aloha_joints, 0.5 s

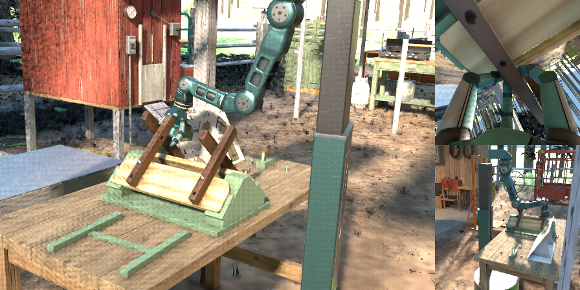R joints 8 15 91 9 -92 -108, 497 67 168, 6 72 -69, -32 67 67, 18, tips 0 -11 148, 25 14 154, -11 6 149. Torso joints 799. Base. Camera -315 1778 641, 32 -91 -25, -94 -34 4
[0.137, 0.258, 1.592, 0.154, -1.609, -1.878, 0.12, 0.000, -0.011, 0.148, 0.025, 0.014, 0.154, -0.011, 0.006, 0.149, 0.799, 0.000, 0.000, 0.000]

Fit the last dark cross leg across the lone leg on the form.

[0.109, 0.256, 1.558, 0.146, -1.568, -1.857, 0.02, 0.000, -0.004, 0.145, -0.004, -0.003, 0.139, 0.002, -0.001, 0.141, 0.799, 0.000, 0.000, 0.000]
